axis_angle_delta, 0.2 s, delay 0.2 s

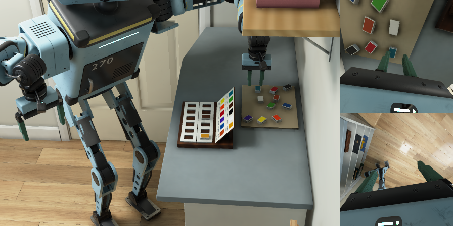R 420 -426 278, 0 0 -100, 0 -100 0, 110. L 423 449 54, 0 -1 -100, -67 -74 1, 34. Base. Camera 1687 -822 1286, -66 44 -61, 59 81 -5

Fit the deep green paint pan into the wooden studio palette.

right position: 0.0 0.0 0.0
left position: 0.2 0.7 -0.4; rotation: 0.71 0.70 0.07 0.6
base: 0.0 0.0 0.0
